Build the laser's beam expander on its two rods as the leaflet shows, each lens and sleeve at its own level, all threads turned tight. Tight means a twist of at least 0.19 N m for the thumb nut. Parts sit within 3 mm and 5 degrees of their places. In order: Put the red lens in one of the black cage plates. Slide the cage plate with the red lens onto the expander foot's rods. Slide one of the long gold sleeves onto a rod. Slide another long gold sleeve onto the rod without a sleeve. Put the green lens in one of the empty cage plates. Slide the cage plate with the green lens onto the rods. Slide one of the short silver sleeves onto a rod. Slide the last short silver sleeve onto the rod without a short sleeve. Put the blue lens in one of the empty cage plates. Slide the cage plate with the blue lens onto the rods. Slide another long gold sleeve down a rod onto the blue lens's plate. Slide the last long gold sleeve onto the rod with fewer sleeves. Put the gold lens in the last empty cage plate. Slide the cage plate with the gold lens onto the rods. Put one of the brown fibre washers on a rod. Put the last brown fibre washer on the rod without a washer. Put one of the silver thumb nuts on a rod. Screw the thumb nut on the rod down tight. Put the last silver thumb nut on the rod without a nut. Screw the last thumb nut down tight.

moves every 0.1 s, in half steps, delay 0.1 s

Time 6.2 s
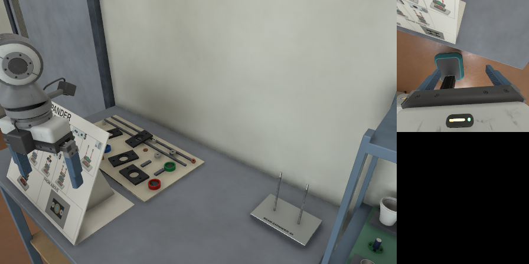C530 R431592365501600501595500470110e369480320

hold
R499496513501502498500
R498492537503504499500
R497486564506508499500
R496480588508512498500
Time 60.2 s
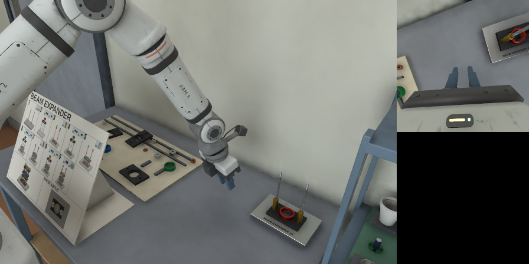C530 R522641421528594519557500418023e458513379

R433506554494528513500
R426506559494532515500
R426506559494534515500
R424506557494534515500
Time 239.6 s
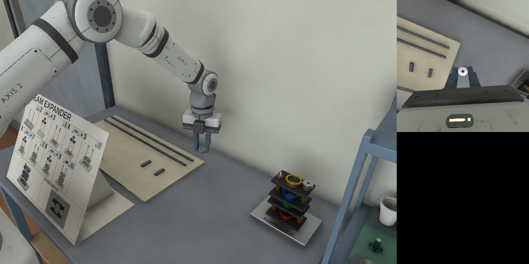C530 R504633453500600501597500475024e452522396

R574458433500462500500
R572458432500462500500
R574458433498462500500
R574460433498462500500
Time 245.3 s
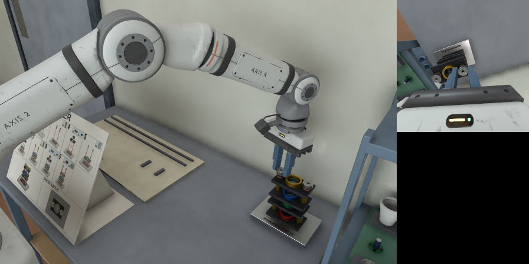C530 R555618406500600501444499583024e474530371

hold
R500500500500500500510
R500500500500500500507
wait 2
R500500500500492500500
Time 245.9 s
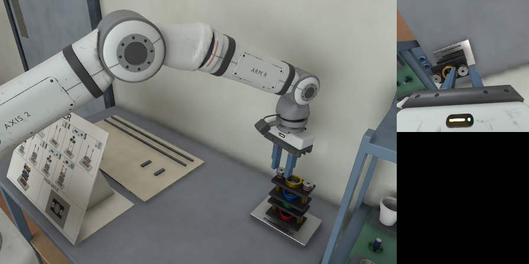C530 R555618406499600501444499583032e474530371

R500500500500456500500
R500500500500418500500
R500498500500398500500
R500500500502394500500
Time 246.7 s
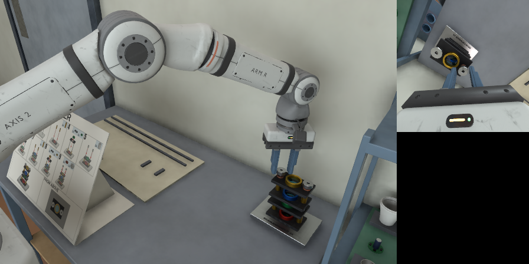C530 R555618406500600500400500498031e474530371

R500500500502394502500
R502500500500394500500
R500500500500394500500
R498498500502394500500
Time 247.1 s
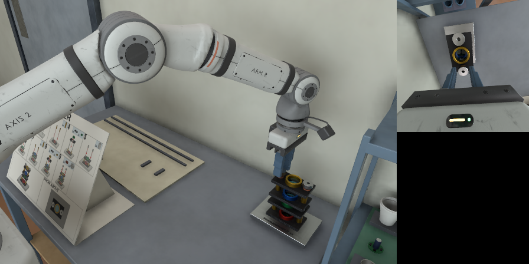C530 R555618406500600500438500421031e474531371

R500500498502394500500
R500500500500394500500
R500500500500394500500
R500498500500394500500
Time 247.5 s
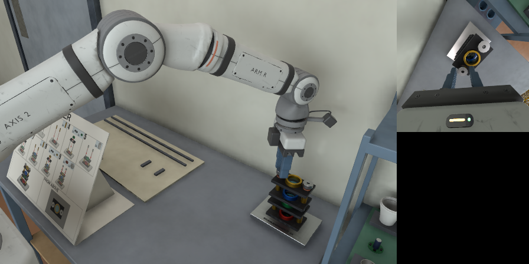C530 R555618406500600500502500400031e474530371

R500498498502394500500
R500498500502392502500
R500500500500392500500
R500500500500394500500
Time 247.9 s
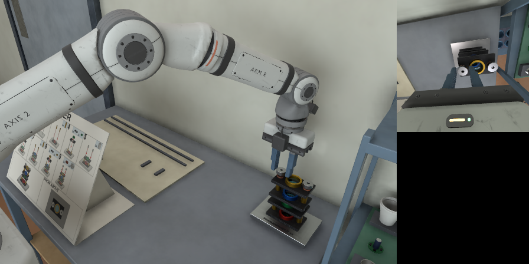C530 R555618406500600500572500431031e474530371

R498500500500394500500
R500500500502394500500
R500500500502394500500
R500498500500394500500
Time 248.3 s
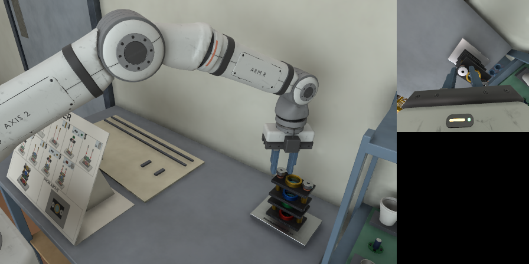C530 R555618406500600500599500512031e474530371

R498498500500394500500
R500500500502394500500
R500500500502394500500
R500500500500394500500
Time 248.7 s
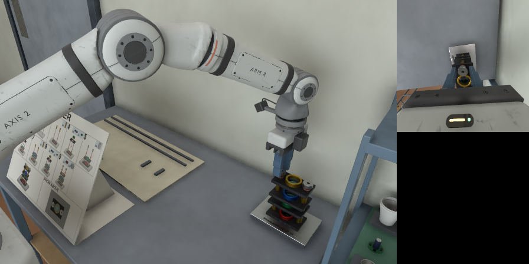C530 R555618406500600500569500572031e474530371

R500498500500392500500
R500500500502400500500
R500500498502438500500
R498500500500476500500
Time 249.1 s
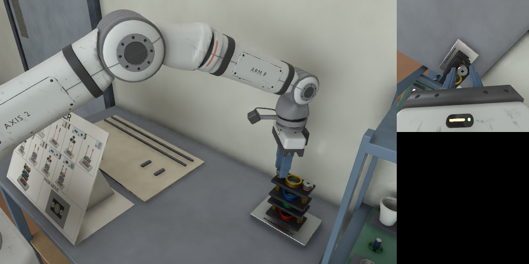C530 R555618406500600500498500600031e474530371

hold
R500498500500500500469
hold
hold
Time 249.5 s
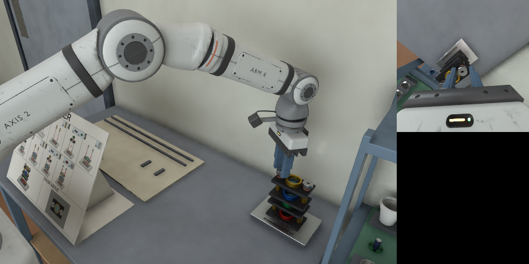C530 R555618406500600501479499598031e474530371

hold
hold
hold
R500500500500508500500
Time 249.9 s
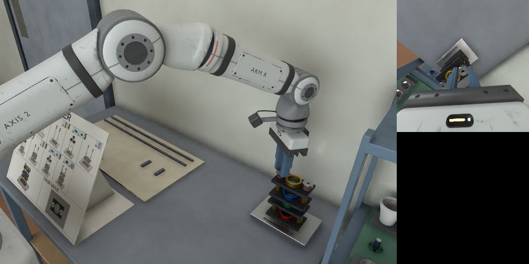C530 R555618406500600501480499598023e474530371

R500500500500544500500
R500500500500582500500
R498500500498602500500
R500500500498606500500
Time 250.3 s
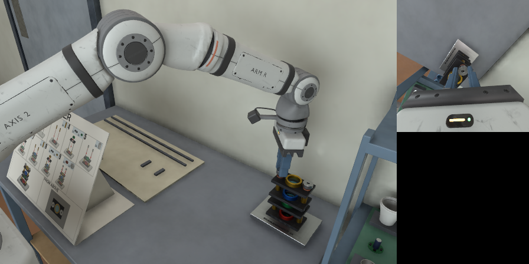C530 R555618406500600501510499599023e474530371

R500500502498608500500
R500500502498608500500
R500500502498606500500
R500500502500606500500
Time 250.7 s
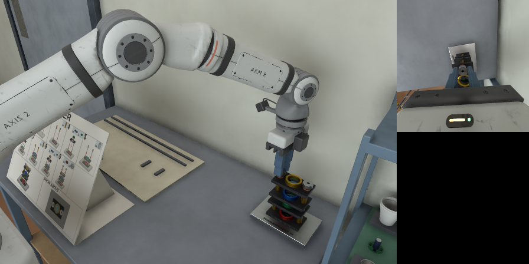C530 R555618406500600500578500563022e474530371

R500500502500606500500
R500500502500606500500
R500500502498608500500
R500500502498608500500
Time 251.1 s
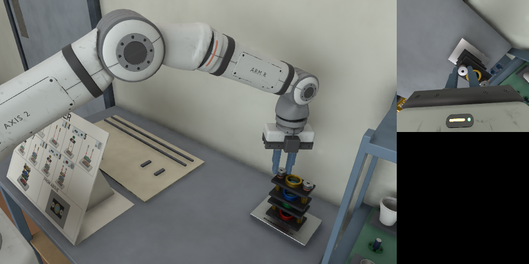C530 R555618406500600500600500499022e474530371

R500500502500606500500
R500500502500606498500
R500500502498606498500
R500500502498606500500
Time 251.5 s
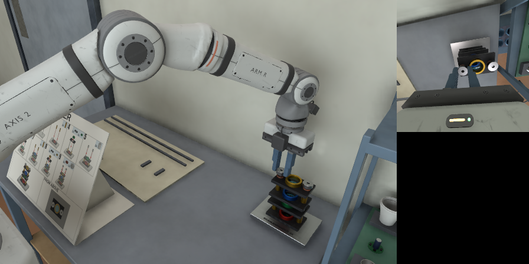C530 R555618406500600500563500422022e474530371

R500500500500608500500
R500500500500608498500
R500500500498606500500
R500500500498606500500
